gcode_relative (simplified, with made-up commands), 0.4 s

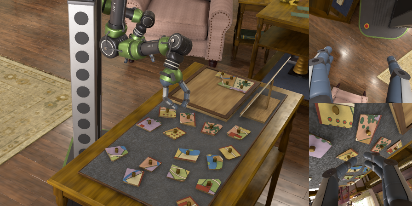R 321 -469 892, 36 -34 -87, 92 29 27, 16, tips 0 -17 145, 12 16 147, -12 16 147. L 128 220 739, 16 0 -99, -99 0 -16, 126, tips 0 75 145, 12 -74 147, -12 -74 147. Base. Camera 217 -2001 1826, 0 85 -52, 100 3 6

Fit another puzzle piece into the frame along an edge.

T1 G91 G1 X-75.9 Y-14.3 Z-26.3 A14.0 B14.3 C13.3 S15.9
